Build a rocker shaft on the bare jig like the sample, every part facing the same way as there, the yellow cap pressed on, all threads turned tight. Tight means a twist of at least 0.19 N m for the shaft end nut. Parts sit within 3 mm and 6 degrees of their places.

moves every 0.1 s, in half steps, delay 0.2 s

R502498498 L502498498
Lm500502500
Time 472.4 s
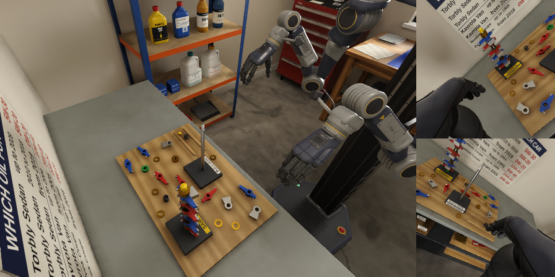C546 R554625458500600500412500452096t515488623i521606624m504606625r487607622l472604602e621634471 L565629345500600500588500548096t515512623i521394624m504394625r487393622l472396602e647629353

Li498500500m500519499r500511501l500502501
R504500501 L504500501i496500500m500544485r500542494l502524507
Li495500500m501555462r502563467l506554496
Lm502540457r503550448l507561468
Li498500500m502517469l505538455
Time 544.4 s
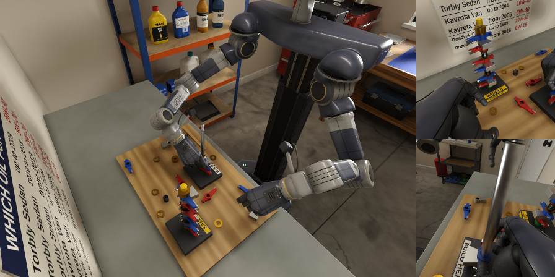C546 R497677389542588521545500411022t517521606i517573608m506543574r490540566l479539559e478642475 L533656337479589541589500546025t515481624i515425625m507457574r490460566l479461559e626654357

R462484477500530500500i500499500
R462494474500534500500
R463504473500536500500
R467512473500538500500
R470514473499538502500e503506510
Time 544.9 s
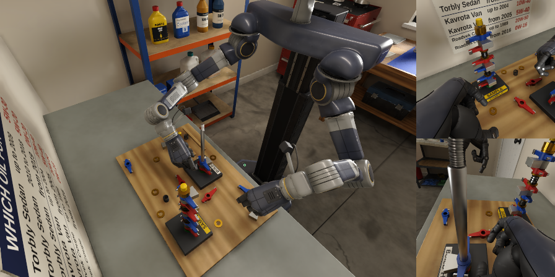C546 R488673383546588511523500403022t517521606i517573608m506543574r490540566l479539559e477641475 L533656337479589541589500546025t515481624i515425625m507457574r490460566l479461559e626654357

R472512474499538502500e501504508
R472512474500538500500e502506507
R473514475500538500500
R473512475499538502500
R473512475499538502500
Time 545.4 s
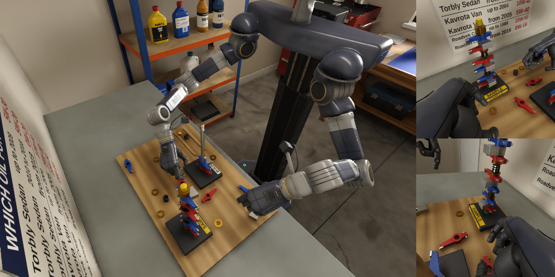C546 R479678373547588492483500401022t517521606i517573608m506543574r490540566l479539559e478643478 L533656337479589541589500546025t515481624i515425625m507457574r490460566l479461559e626654357

R476512475500538500500
R476512475500538500500
R475512474499538502500
R475512474499538502500
R473512473500538500500e501494481
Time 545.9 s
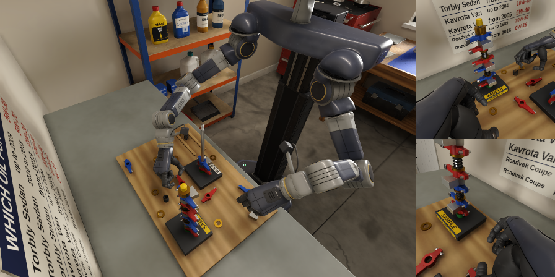C546 R473681366542588478453500412022t517521606i517573608m506543574r490540566l479539559e479645477 L533656337479589541589500546025t515481624i515425625m507457574r490460566l479461559e626654357

R473514473500538500500
R471514471500538500500
R473516470500538500500
R471514469499538502500
R470516470499534502500
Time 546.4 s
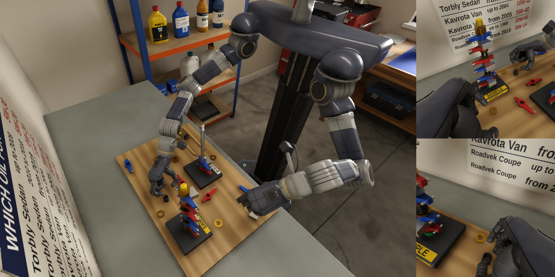C546 R464686356530588464423500437022t517521606i517573608m506543574r490540566l479539559e481645470 L533656337479589541589500546025t515481624i515425625m507457574r490460566l479461559e626654357

R471518471500526500500
R478512479500516500500
R490504493500508500500
hold
hold
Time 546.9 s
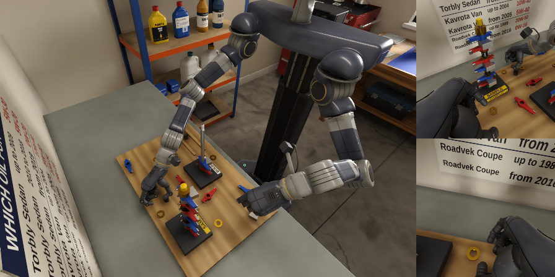C546 R457689349522588458411500454022t517521606i517573608m506543574r490540566l479539559e484643461 L533656337479589541589500546025t515481624i515425625m507457574r490460566l479461559e626654357

hold
hold
R500524483
R502546467
R505546469
R507534480
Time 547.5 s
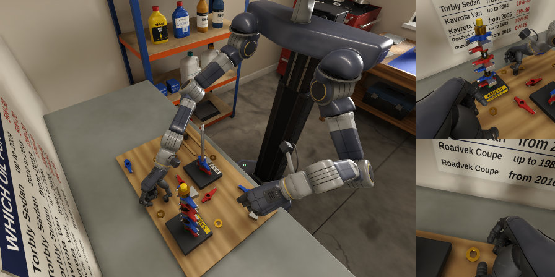C546 R457693346522588459411501454022t517521606i517573608m506543574r490540566l479539559e486643456 L533656337479589541589500546025t515481624i515425625m507457574r490460566l479461559e626654357

R506524492
R503514500
R500506503
R500502503
Ri500501500
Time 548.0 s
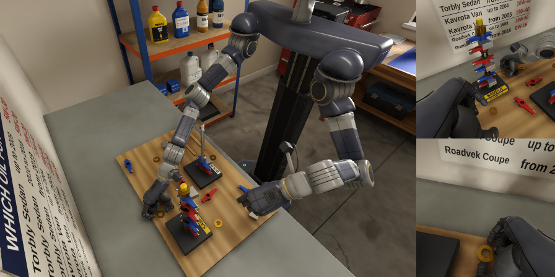C546 R458701342522588458411500454022t517521606i517573608m506543574r490540566l479539559e490643451 L533656337479589541589500546025t515481624i515425625m507457574r490460566l479461559e626654357

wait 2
Rt500505501i500496501
Rt500505500
Ri500495500
Ri501495500
R502502504t500502500i501495500
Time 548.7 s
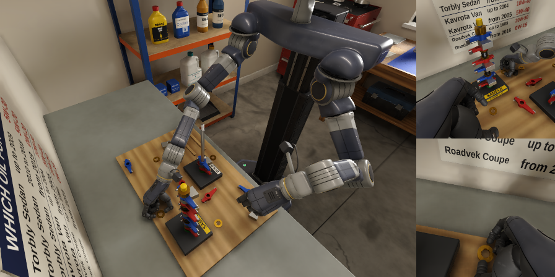C546 R458701342522588458411500454016t517525606i517569608m506543574r490540566l479539559e490643451 L533656337479589541589500546025t515481624i515425625m507457574r490460566l479461559e626654357

R502502504i501495500
Rt500503500i500495500
Rt499500500i500499500
Rt500502499i500497498m500500498r500500499l500500499
Rt500505498i501495497m500500497r500500497l501500497
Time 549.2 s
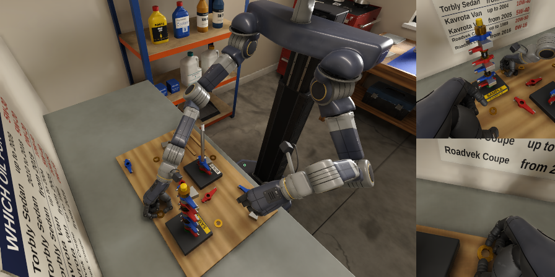C546 R458701342522588458411500454013t517526607i518565608m506543574r490540566l479539559e490643451 L533656337479589541589500546025t515481624i515425625m507457574r490460566l479461559e626654357

R502500504m500500497
R502494504t500505498i501493497m500500497r500500497
R500486503t500504498i501494498m500500497r500500497l501500498e492492501
R500478503t500502499i501496499m500500497l500500498e490490503
R502470504m500500497r500501497l500500498e491492506
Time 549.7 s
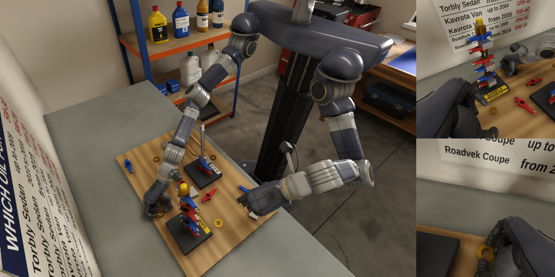C546 R458700342522588459411500454012t518527607i517565608m506544569r490540562l479539556e489643452 L533657337479589541589500546025t515481624i515425625m507457574r490460566l479461559e626654357

R502466507t499501499r500501499l500501499
R504452511r500502499
R507436520m500500501
R513422530
R519414539t500502499e471490539
